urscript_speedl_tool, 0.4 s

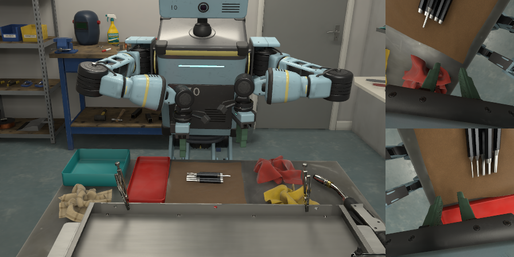R -30 595 1296, 1 100 -1, -3 -1 -100, 31. L 179 549 1288, 0 100 0, -20 0 98, 38. Base. Camera 659, 0 36 93, 100 -1 0

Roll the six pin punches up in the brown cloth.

speedl(in_tool([-0.028, -0.048, 0.043, 0.02, -0.01, 0.00]), a=5) # right
rq_move(176) # right
speedl(in_tool([0.020, 0.060, 0.128, 0.01, -0.01, 0.43]), a=5) # left
rq_move(174) # left
set_base([0.000, 0.000, 0.000])
